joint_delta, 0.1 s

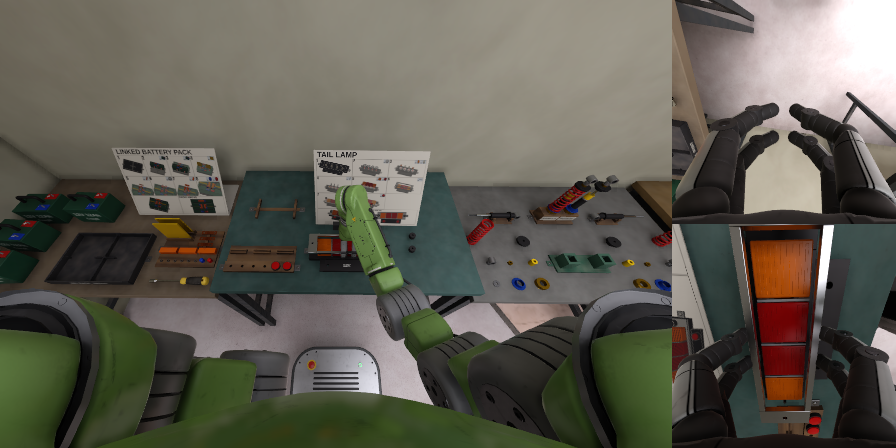R joints -20 6 29 68 133 129 -26, 505 -42 69, 0 0 -100, -100 0 0, 73, tips 19 -45 147, 18 45 146, -18 44 147, -18 -45 147. L joints 89 -28 64 72 44 -125 -37, 91 588 124, 0 15 -99, -99 -14 -2, 10, tips 18 13 146, 18 -13 146, -18 -13 146, -18 13 146. Torso joints 835. Base. Head 0 57. Camera 102 2 818, 54 0 -84, 0 -100 0

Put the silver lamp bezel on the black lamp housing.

R499505494497507492507485t500526495i500461490m500461491r500542490 L500500500500500500500499t500500500i500500500m500501500r500500500 B500500500 E500499
